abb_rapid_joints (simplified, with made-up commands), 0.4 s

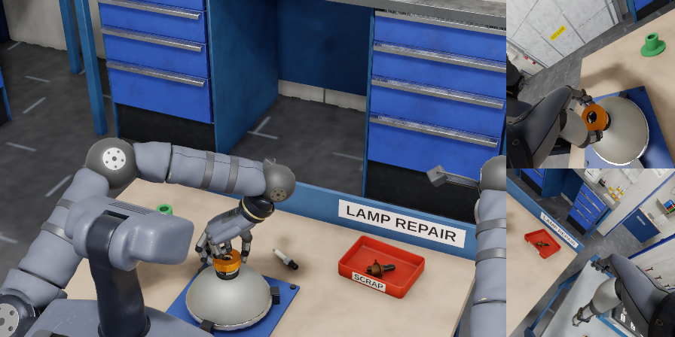R joints 7 110 21 89 108 -80 7, 450 -500 320, 0 0 -100, 100 0 0, 96, tips 15 -12 123, 21 106 124, 4 106 125, -13 107 122, -28 104 102. L joints 124 -8 -119 74 129 -109 173, 465 -4 141, 0 0 -100, 29 -96 0, 49, tips 15 -15 124, 25 -79 125, 7 -80 125, -10 -43 56, -22 -42 51. Torso joints 544. Camera -762 -521 1251, 78 29 -56, 33 -94 -3
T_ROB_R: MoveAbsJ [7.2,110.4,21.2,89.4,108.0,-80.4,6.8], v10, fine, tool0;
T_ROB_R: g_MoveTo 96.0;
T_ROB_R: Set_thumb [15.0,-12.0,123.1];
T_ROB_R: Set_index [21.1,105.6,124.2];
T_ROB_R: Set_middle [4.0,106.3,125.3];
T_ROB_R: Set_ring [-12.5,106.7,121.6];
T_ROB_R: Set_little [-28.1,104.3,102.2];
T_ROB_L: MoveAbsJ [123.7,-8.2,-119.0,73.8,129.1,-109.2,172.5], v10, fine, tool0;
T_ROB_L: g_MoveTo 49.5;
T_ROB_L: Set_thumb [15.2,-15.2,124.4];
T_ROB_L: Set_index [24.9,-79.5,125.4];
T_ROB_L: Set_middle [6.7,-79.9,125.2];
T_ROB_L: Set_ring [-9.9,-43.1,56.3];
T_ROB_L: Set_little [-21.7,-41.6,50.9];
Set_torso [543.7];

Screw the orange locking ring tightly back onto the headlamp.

T_ROB_L: MoveAbsJ [123.4,-9.2,-121.6,74.6,129.9,-106.2,172.4], v50, fine, tool0;
T_ROB_L: g_MoveTo 34.5;
T_ROB_L: Set_thumb [19.0,-57.8,110.3];
T_ROB_L: Set_index [22.1,-56.8,120.4];
T_ROB_L: Set_middle [6.0,-58.0,118.3];
T_ROB_L: Set_ring [-10.1,-43.4,56.2];
T_ROB_L: Set_little [-21.1,-40.8,51.7];
